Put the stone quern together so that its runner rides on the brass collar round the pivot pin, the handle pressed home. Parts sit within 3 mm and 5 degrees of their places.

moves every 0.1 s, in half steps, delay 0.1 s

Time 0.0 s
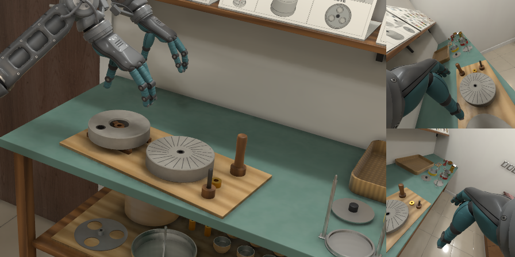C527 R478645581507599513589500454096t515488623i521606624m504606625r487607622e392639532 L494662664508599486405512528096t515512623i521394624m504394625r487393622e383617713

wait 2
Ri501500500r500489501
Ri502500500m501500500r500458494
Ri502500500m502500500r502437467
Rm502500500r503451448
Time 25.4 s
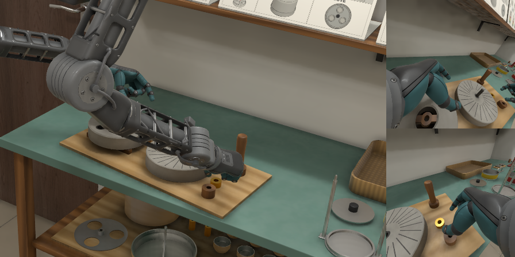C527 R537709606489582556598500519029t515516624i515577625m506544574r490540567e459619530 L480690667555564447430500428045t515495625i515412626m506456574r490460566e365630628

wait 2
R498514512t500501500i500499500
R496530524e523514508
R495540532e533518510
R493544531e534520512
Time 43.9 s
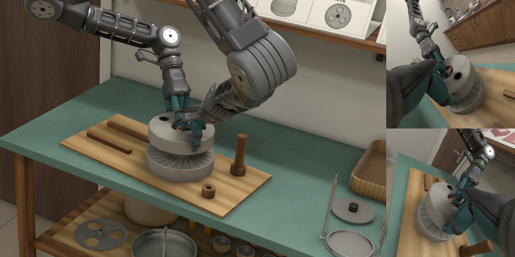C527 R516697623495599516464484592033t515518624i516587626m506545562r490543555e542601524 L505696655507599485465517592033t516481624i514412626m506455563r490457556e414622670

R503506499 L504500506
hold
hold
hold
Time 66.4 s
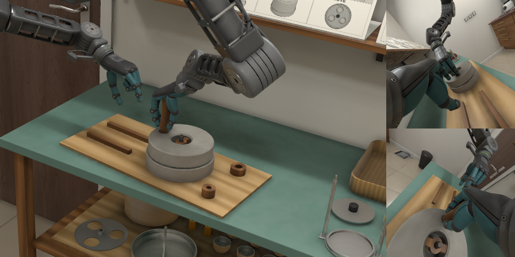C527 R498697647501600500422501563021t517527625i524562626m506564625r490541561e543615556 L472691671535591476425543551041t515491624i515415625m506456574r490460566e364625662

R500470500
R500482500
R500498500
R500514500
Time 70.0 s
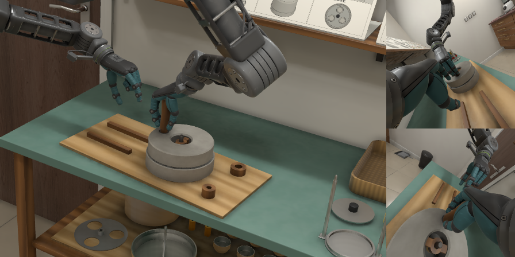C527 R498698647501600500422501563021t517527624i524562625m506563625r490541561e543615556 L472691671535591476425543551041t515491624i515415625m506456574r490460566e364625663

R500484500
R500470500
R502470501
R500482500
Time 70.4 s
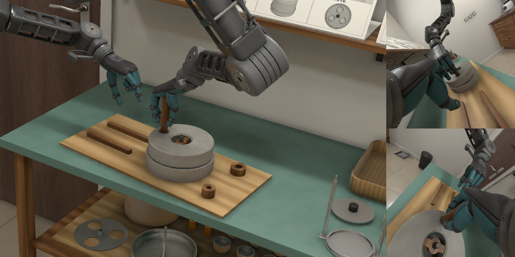C527 R498694647501600500422501563021t517527624i524562625m506563625r490541561e544614555 L472691671535590476425543551041t515491624i515415625m506456574r490460566e364625663

R500498500
R500512500
R500520500
R498520499
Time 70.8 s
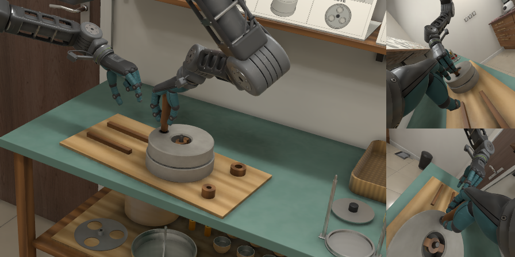C527 R498694647501600500423501563021t517527624i524562625m506563625r490541561e545613555 L472691671535590476425543551041t515491624i515415625m506456574r490460566e364625663

R500514500
hold
hold
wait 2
R500514500
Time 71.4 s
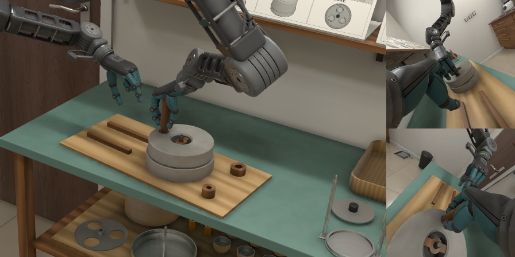C527 R498697647501600500422501563021t517527624i524562625m506563625r490541561e544614556 L472691671535591476425543551041t515491624i515415625m506456574r490460566e364625663

R500528500
R499532497
R500528494
R501526492
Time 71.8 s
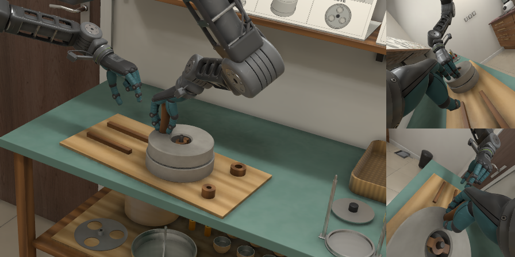C527 R498701647501600500423501563021t517527624i524562625m506563625r490541561e542615557 L472691671535591476425543551041t515491624i515415625m506456574r490460566e364625663

R502532488
R503542486t498504500m500499500
R502550482
R502552482
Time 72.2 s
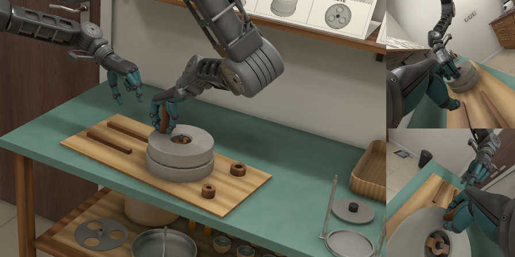C527 R498701648501600500423501563021t518526623i524562625m506563625r490541561e542616557 L473691671535590476425543551041t515491624i515415625m506456574r490460566e364625662

hold
R496500499500500500500
L496500499
hold
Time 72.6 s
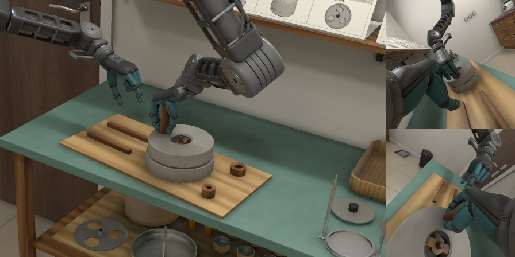C527 R497700648502600499423502563021t516526624i523562625m506563625r490541561e542616557 L472691671535591476425542551041t515491624i515415625m506456574r490460566e364625662

R500504500t500505499
Ri500499500
R499502497t501505499
R499498497
R501494498
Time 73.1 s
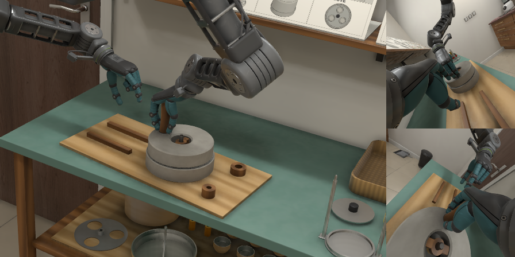C527 R497701648501600500423501564021t516526624i523561625m506563625r490541561e542616557 L472691671535591476425543551041t515491624i515415625m506456574r490460566e364625663

R501490498
R501488498501500503500
hold
hold
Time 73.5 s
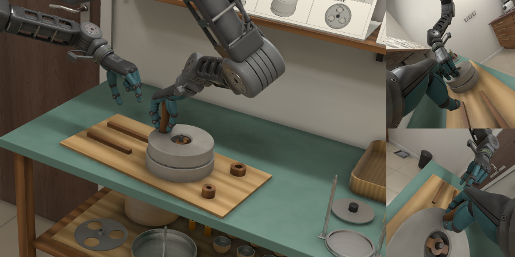C527 R498699647501600500423501564021t516526624i524562626m506563625r490541561e543615556 L472691671535591476425543551041t515491624i515415625m506456574r490460566e364625663

hold
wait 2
R500486500
R500470500499498497500
R502466501t501505499
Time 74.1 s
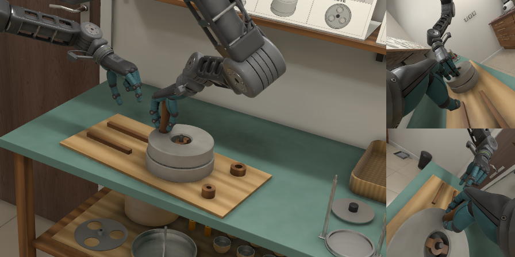C527 R497698647500600500423500564021t516526624i524562626m506563625r490541561e543615556 L472691671535591476425543551041t515491624i515415625m506456574r490460566e364625662

R502474501
R502494501
R499512502i500498499
R499524502
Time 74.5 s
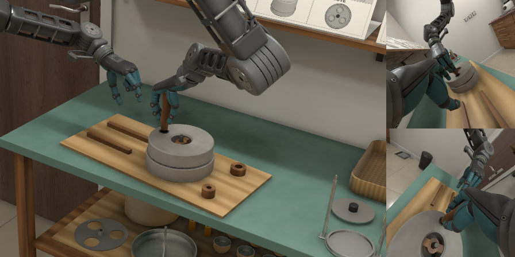C527 R498693647501600500422501563021t517527624i524562626m506563625r490541561e545613555 L472691671535590476425543551041t515491624i515415625m506456574r490460566e364625662

R500524500
hold
R500506500
hold
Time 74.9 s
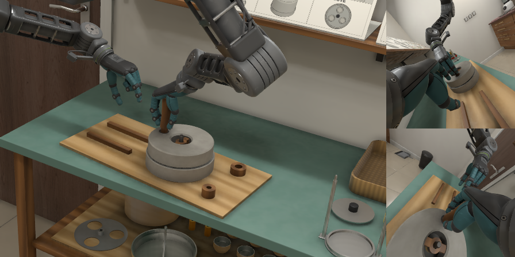C527 R498697647501600500422501563021t517527624i524562625m506563625r490541561e543615556 L472691671535591476425543551041t515491624i515415625m506456574r490460566e364625662

R500500500
hold
hold
R500510500t501511498i499495499m500496499
R500520500t501511497m500496498
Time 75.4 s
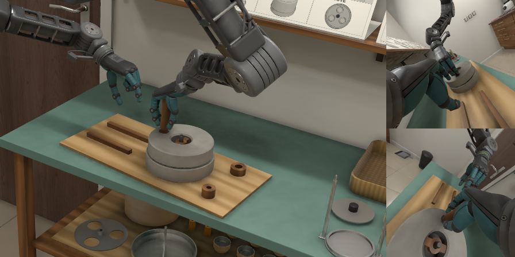C527 R498697647501600500422501563021t517527624i524562625m506563625r490541561e543615556 L472691671535590476425543551041t515491624i515415625m506456574r490460566e364625662

Rt500503499i500498499m500499499
Rt500498500i500501500m500501500
Rt500496500i500504500m500504500
R500500500t500494500i500506500m500506500
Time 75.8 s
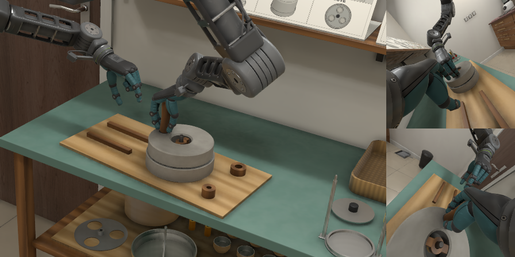C527 R498700647501600500422501563022t517526624i524562625m506564625r490541561e543615557 L472691671535591476425543551041t515491624i515415625m506456574r490460566e364625662

Rt499491500i500512500m500511500r500499502
Rt499495500r500499504
Rr500499504
Rt499500500r500500503
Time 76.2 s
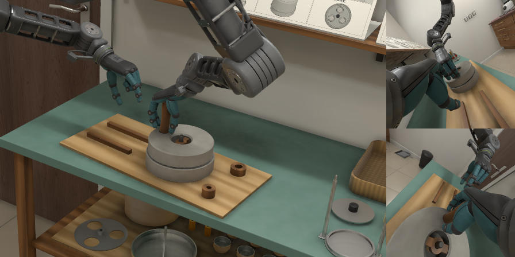C527 R498700647501600500422501563040t516518624i524573625m507574625r490540563e543615557 L472691671535591476425543551041t515491624i515415625m506456574r490460566e364625662

hold
hold
hold
R500498500
R500490500
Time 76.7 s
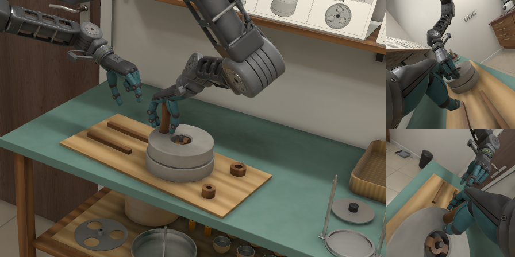C527 R498700647501600500422501563042t515518624i524575625m507576625r490540566e543615557 L472691671535591476425543551041t515491624i515415625m506456574r490460566e364625662

R500478500
R500454500
R500432500
R502416501
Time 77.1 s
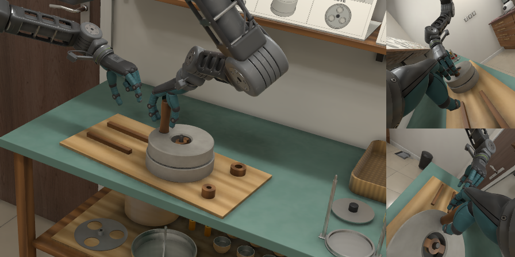C527 R498693647501600500422501563042t515518624i524575625m507576625r490540566e544614556 L472691671535590476425543551041t515491624i515415625m506456574r490460566e364625662

R500412500
R498426499
R500446500
R500470500
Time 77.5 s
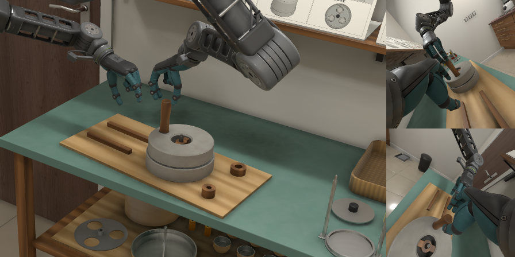C527 R498677647502600500422501563042t515518624i524575625m507576625r490540566e549609553 L472691671535590476425543551041t515491624i515415625m506456574r490460566e364625662

hold
hold
Rt500505500i500495500m500495500
hold
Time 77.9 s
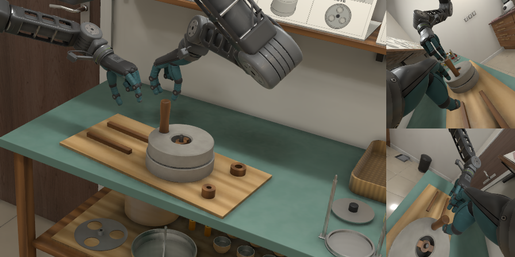C527 R498675647502600500422501563042t515519624i524575625m507576625r490540566e550608553 L472691671535590476425543551041t515491624i515415625m506456574r490460566e364625662

Rt500505500i500495500m500495500
Rt500504500i500495500m500495500
Rt500504500i500495500m500495500
Rt499504500i500495500m500495500
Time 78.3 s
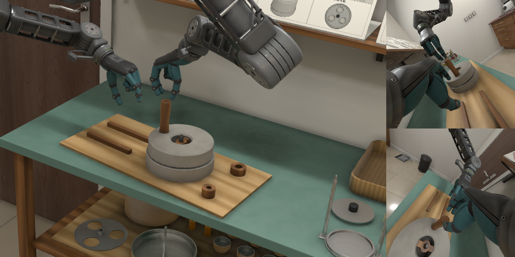C527 R498675647501600500422501563028t516525624i524568625m507568625r490540566e550608553 L472691671535591476425543551041t515491624i515415625m506456574r490460566e364625662

Rt499504500i500495500m500495500
Rt500504500i500495500m500495500
Rt500504500i500494500m500495500
Rt500504500i500494500m500495500
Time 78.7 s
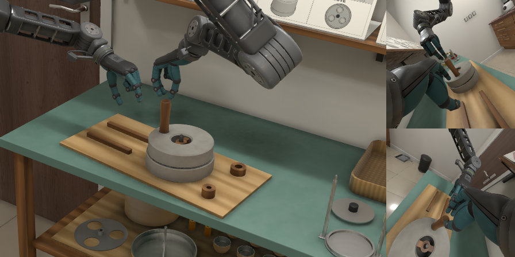C527 R498675647501600500422501563017t515530624i524562626m506562625r490540566e550608553 L472691671535591476425543551041t515491624i515415625m506456574r490460566e364625662

Rt500504500i500494500m500495500
Rt500504500i500494500m500495500
Rt500504500i500494500m500495500
Rt500505500i499495500m500495500
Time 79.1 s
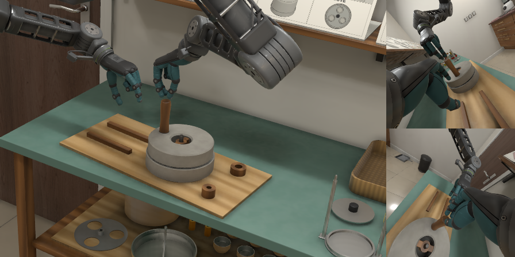C527 R498675647501600500422501563005t515534624i524554626m507556625r490540566e550608553 L472691671535591476425543551041t515491624i515415625m506456574r490460566e364625662

Rt500505500m500495500
Rt500505500m500497500
Rt500505500
Rt500505499i500497499m500497499
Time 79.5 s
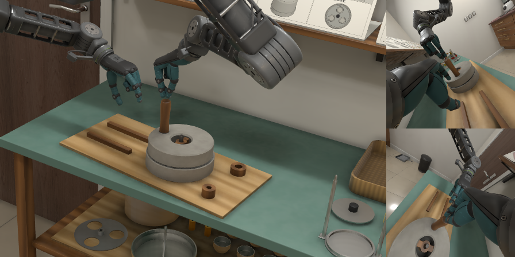C527 R498675647501600500422501563000t515540625i523551626m507551626r490540566e550608553 L472691671535591476425543551041t515491624i515415625m506456574r490460566e364625662

Rt501512495i499494497m499494497r500500498
Rt500506497i499497498m499497498r500500497
Rt500502499i499499499m500499499r500500497
Rt500503499m500499499r500500497
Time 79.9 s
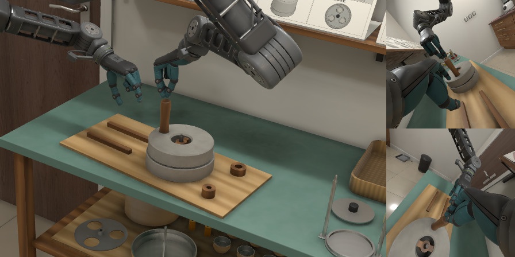C527 R498675647501600500422501563000t515542624i524550625m506550625r490540563e550608553 L472691671535590476425543551041t515491624i515415625m506456574r490460566e364625662

R500508500r500501498
R501516503r500501498
R502520501
R501520498
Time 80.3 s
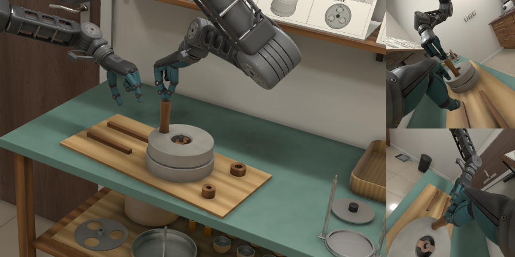C527 R498677648501600500422501563000t515541624i523550625m506550625r490541561e549609553 L472691671535591476425543551041t515491624i515415625m506456574r490460566e364625662

R502520494
R503524492t502516494i498492497m499492496
R504530489t504528486i496485493m498486492
R505538487t505535481i495482491m498484490r500501498
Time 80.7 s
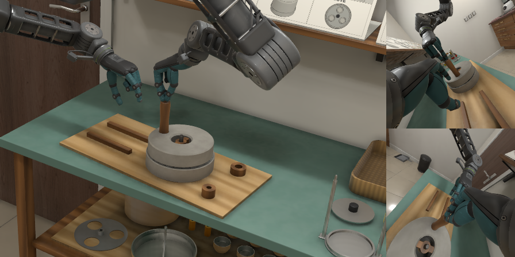C527 R498678648501600501422500563000t515542624i524551625m506549624r490541560e549609553 L472691671535591476425543551041t515491624i515415625m506456574r490460566e364625662

Rt505534481i495482491
R506538483r500501497
hold
Rr500501498
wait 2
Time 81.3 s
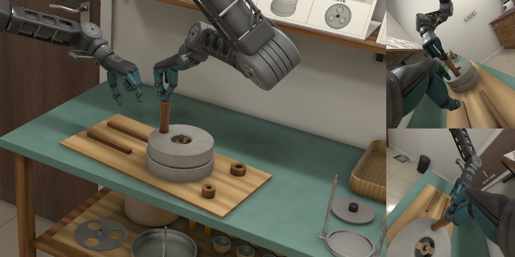C527 R497678648500600502422499563000t515545623i523549625m506547623r490543556e549609553 L472691671535591476425543551041t515491624i515415625m506456574r490460566e364625662

R507524487t503525487i496487494m499490494
R505510491t502517492i497491496m499493496
R504496495t501512495i497493498m500495498
R501486496t501509496i497494498m500497498
R500486500t500501499i500501499m500504500r500499502
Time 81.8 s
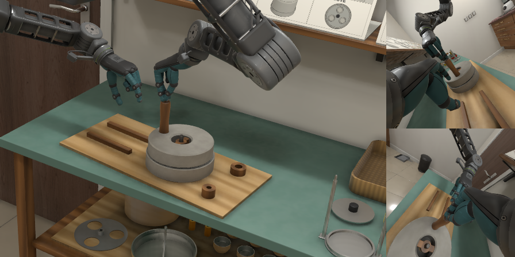C527 R498677647501600500422501563000t516545623i524551626m506547624r490543556e549609553 L472691671535590476425543551041t515491624i515415625m506456574r490460566e364625663

Rt499487501i502513500m501517502r500499505
Rt500476502i501521501m501521502r500497507
Rt500477501i500521499m500519501r500498507
R499500502t500486500i499514499m500512500r500499505
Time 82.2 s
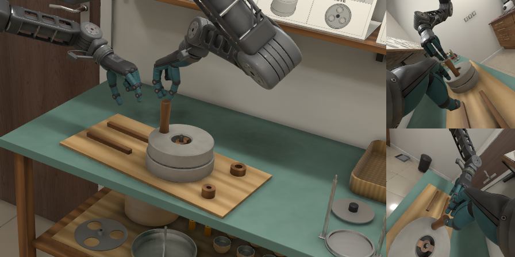C527 R498676647501600500422501563022t515528625i525565626m507565626r490541562e549609553 L472691671535591476425543551041t515491624i515415625m506456574r490460566e364625663

Rm500507500
Rr500500501
Rm500501500
hold
R500504500
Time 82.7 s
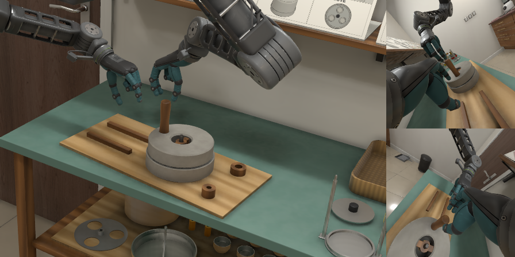C527 R498676648501600500422501563040t515519624i524574625m507574625r490541566e549609553 L472691671535591476425543551041t515491624i515415625m506456574r490460566e364625663

R500518500
R500534500
R500542500
R500540500
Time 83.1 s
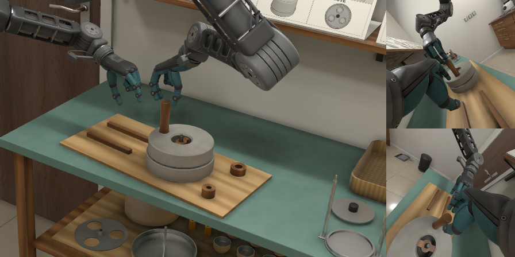C527 R498680648501600500422501563040t515519624i524574625m507574625r490540566e549609554 L472691671535591476425543551041t515491624i515415625m506456574r490460566e364625662

R500526500
hold
hold
Rt500505500i500495500m500495500
hold
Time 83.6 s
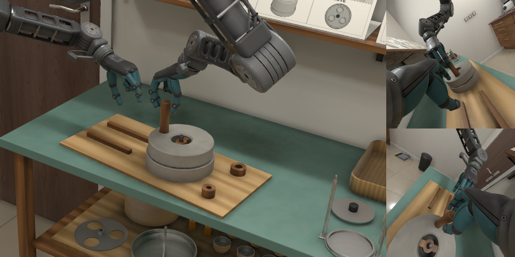C527 R498685648501600500422501563040t515519624i524574625m507574625r490540566e547611554 L472691671535591476425543551041t515491624i515415625m506456574r490460566e364625662

Rt500505500i500495500m500495500
Rt500504500i500495500m500495500
Rt500503500i500495500m500495500
Rt500504500i500495500m500494500
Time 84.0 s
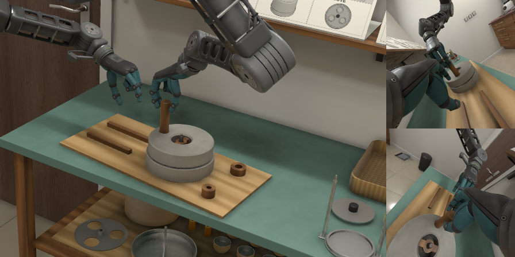C527 R498685648501600500422501563028t515525624i524568625m506568626r490540566e547611554 L472691671535591476425543551041t515491624i515415625m506456574r490460566e364625662

Rt500504500i500495500m500494500
Rt500501500i500499500m500499500
Rt500504499i499499499m500498498r500500499
Rr500500497
Rt500506499i500496499m500496499
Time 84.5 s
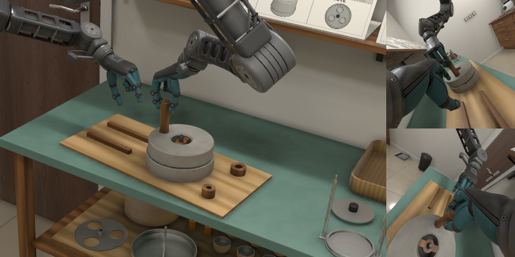C527 R498685648501600500422501563023t515526624i524565625m507564625r490541565e547611554 L472691671535591476425543551041t515491624i515415625m506456574r490460566e364625662

Rr500500497
hold
hold
R500496500
R500492500
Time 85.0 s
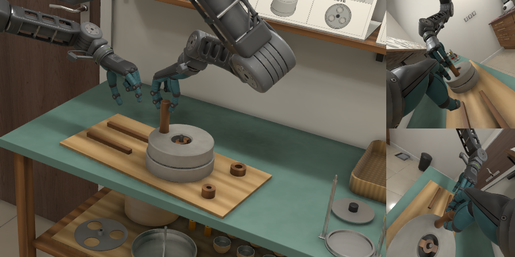C527 R498685648501600500422501563023t515526625i524564625m507564626r490541562e547611554 L472691671535591476425543551041t515491624i515415625m506456574r490460566e364625662

R500490500r500501499
R500488500
hold
hold
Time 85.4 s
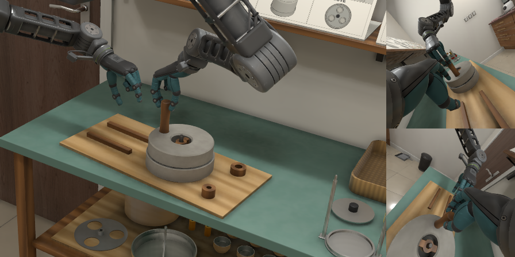C527 R498683647501600500422501563023t515526625i524563625m507564626r490541561e547611554 L472691671535590476425543551041t515491624i515415625m506456574r490460566e364625662

hold
R499496502
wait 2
Rt500503499i500499500m500498499
R502498501t500501500i499500500m500499500
Rt500498500i500502500m500502500
Rt500496500i500504500m500504500
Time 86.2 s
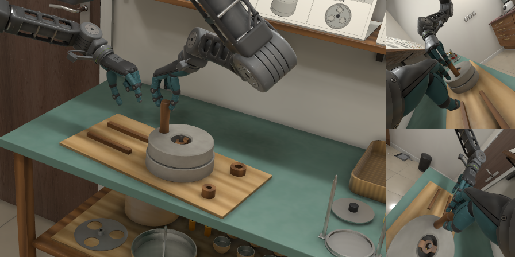C527 R498683648501600500422501563025t515525625i524564626m507565626r490542561e548611554 L472691671535591476425543551041t515491624i515415625m506456574r490460566e364625662

Rt500490500i500511500m500513499r500500501
Rt500481500i500522500m500522499r500499503
Rt500483499i500520499m500520499r500499504
Ri500512499
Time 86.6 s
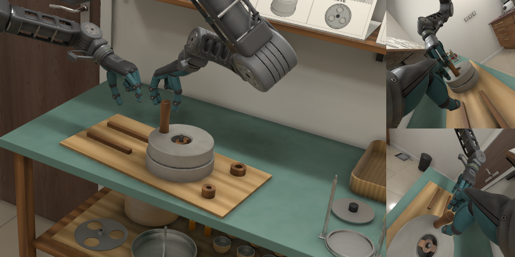C527 R498683648501600500422501563056t515511625i524582626m507582626r490541563e548610554 L472691671535591476425543551041t515491624i515415625m506456574r490460566e364625662

Rr500500502
Rt500499500
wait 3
R498496499
R498482499
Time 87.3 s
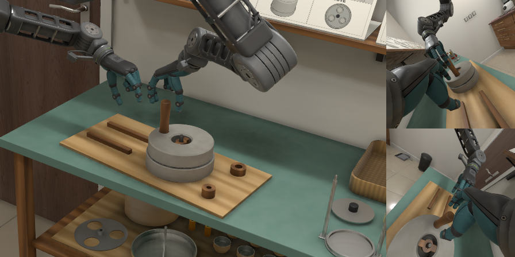C527 R498683648501600500422501563070t515504624i524589625m507590625r490541565e548610554 L472691671535590476425543551041t515491624i515415625m506456574r490460566e364625662

R500464500
R510450495503500503500
R524446485507500509500
R543454469513500517500
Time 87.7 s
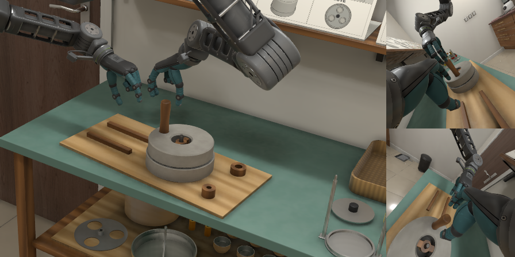C527 R498676647501600501422500563070t515504624i524589625m507590625r490541565e549608553 L472691671535591476425543551041t515491624i515415625m506456574r490460566e364625662

R559466460517500523500
R565474455520500526500
R564480457520500526500
R555484465518500521500
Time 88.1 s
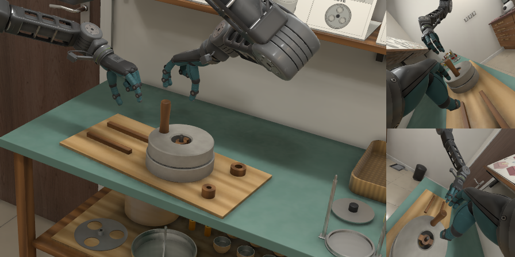C527 R508668640486598512423482562070t515504624i524589625m507590625r490541565e555597540 L472691671535590476425543551041t515491624i515415625m506456574r490460566e364625662

R541488474514500515500
R524490485509500512500
hold
hold
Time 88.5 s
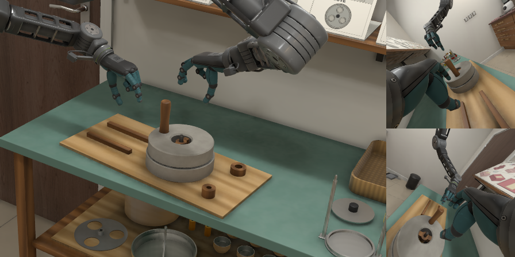C527 R517665635474594522427466559070t515504624i524589625m507590625r490541565e555591532 L472691671535590476425543551041t515491624i515415625m506456574r490460566e364625662

hold
hold
R487506508494500494500t500513500i499488500m499488500
R471512517490500488500
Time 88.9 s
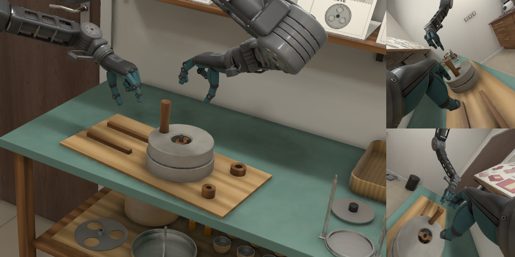C527 R517665635474594522427466559070t515504624i524589625m507590625r490541565e555591532 L472691671535590476425543551041t515491624i515415625m506456574r490460566e364625662

R453518530484500479500i500494500m500489500
R443524535480500474500t500503500i500497500
R440526538478500473500t500499500i500499500m500499500
R444526537480500474500t500504499i500496500m500498499r500500499
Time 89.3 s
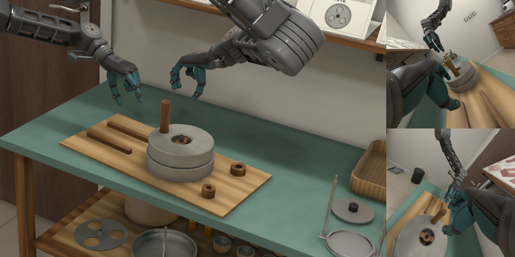C527 R509669640486598512423482562046t515516624i524578625m506577625r490541565e556596540 L472691671535591476425543551041t515491624i515415625m506456574r490460566e364625662

R458528529486500480500t500501500i500500501m500499500r500500501
R471532522490500486500t500505500i500498500m500497500r500500499
R483538511t500499500i500501500m500501500r500500501
R489542507t500499500m500501500
